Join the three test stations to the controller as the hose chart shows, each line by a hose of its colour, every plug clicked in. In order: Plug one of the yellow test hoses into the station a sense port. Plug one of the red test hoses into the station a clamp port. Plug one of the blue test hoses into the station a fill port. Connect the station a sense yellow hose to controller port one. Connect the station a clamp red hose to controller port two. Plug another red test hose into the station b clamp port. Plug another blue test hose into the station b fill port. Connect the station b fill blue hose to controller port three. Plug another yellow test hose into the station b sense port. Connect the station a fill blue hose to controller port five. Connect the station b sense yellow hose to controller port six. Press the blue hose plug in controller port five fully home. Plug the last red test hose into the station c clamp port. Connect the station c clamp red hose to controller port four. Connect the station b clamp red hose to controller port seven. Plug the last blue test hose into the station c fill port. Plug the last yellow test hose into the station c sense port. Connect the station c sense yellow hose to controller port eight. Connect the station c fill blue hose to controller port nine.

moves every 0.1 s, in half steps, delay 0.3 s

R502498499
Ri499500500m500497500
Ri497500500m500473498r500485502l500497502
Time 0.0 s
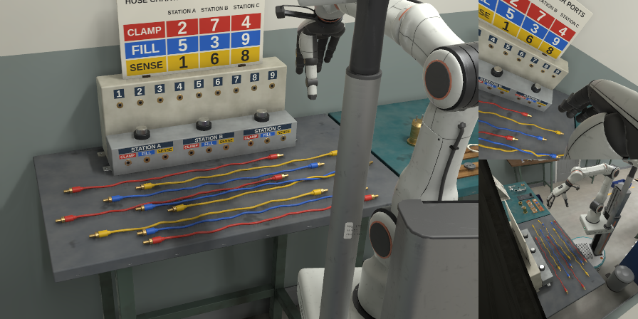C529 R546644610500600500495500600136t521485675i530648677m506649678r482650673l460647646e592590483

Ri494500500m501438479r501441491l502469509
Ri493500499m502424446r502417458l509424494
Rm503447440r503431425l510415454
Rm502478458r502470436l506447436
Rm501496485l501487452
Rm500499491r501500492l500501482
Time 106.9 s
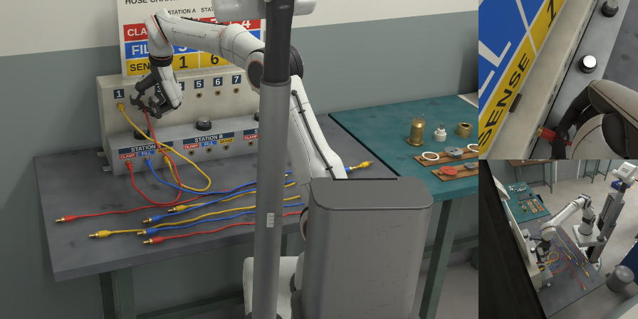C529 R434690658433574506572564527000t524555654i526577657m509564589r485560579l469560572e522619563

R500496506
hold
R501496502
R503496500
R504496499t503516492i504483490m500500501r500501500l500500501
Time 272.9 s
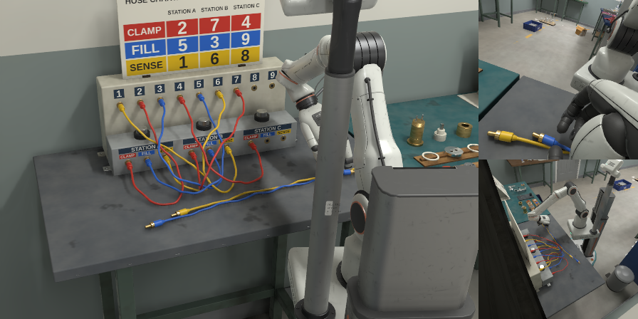C529 R580722645533594511533499405011t525543654i525590657m509562606r486557593l470556585e570617581

R509528489501498502500t500504499i500496499m500500498r500500498l500500498
R505520496t500500501i500499501m500500501r500500501l500500501
R502510496m500500501
R502502490t500505498i501494498m500500499r500500499l501500499
R505500485t501512495i502487494m500500495r500500496l501501496
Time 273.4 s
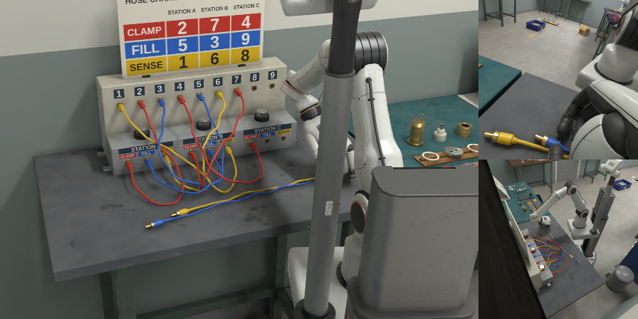C529 R584730642533594512535499406006t525547654i525587656m509562604r486557592l470555583e571616580

R507504483t502516493i503485492r500500496
R507508486t501511496i502490496m500500495r500500496l501501496
R503510492t501507497i501494498m500500496r500500496l501501497
R502512493m500500496r500501496l501501497
R503512495497500500500t501514495i501489496m500500496r500501496l500501497
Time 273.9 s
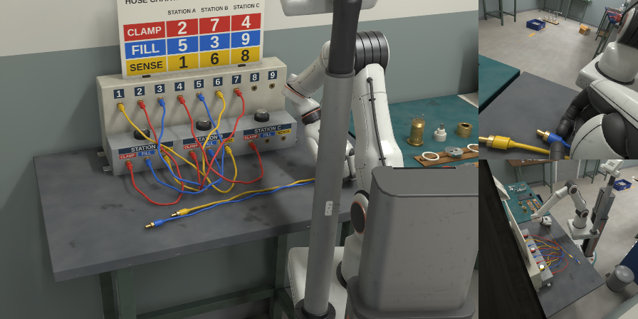C529 R584731640533594512535500406000t525550653i526582654m509562600r486557589l470556581e571616579

Rt501517494i502487494m500500496r500501496l500501497
Ri503486493m500500496r499501496l500501497
Rt501518493m500501496r499501497l500501497
R505512493i503486493r499501497
Rm500502498r500502498l500501498
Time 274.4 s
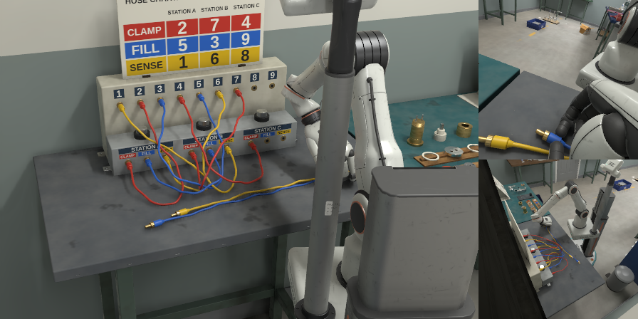C529 R584731639532594512535500406000t526550653i526581655m509562593r486558583l470558575e571615579

hold
R506506495
R506500495
R506488495t501518492i502485492r499501499
R505472493500498500500
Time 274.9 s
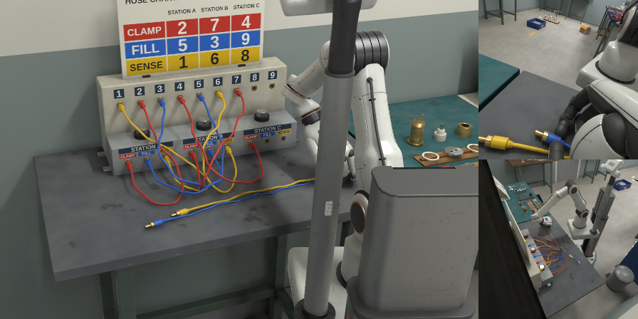C529 R584731639532594513535500406000t526550653i527580655m509564589r486560580l469560572e571615579

R500460494503492500500
R496460493504484502500
R492468491505474503500
R489476488508468503500
R488480486510466505500
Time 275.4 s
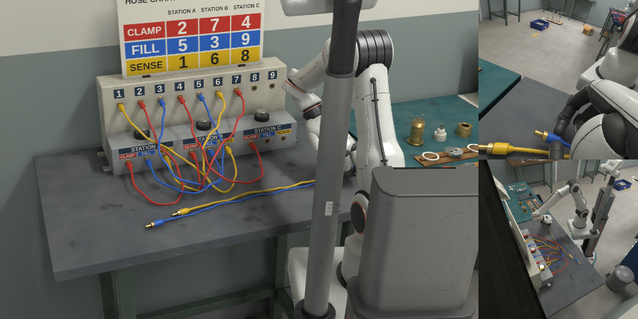C529 R584725638531594514539501408000t525552654i529581657m509564589r485561579l469560572e572613575

R488480486509464508500
R488480489509464508500
R489480491507466508500
R491480489507464508500
R491480489506464510500
